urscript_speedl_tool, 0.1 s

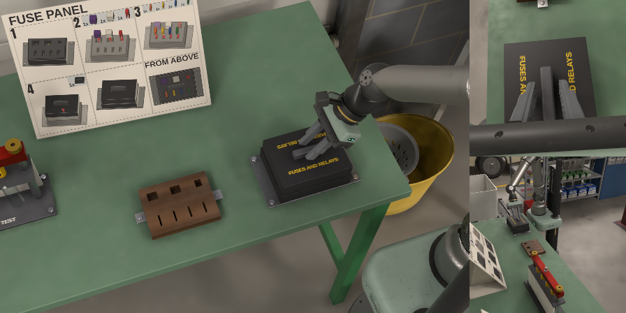R 184 1246 774, -54 82 -18, -33 0 95, 29. Camera 2161, 2 86 52, 100 -2 0

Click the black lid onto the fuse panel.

speedl(in_tool([0.065, 0.001, -0.094, 0.00, 0.00, 0.00]), a=5)
rq_move(95)
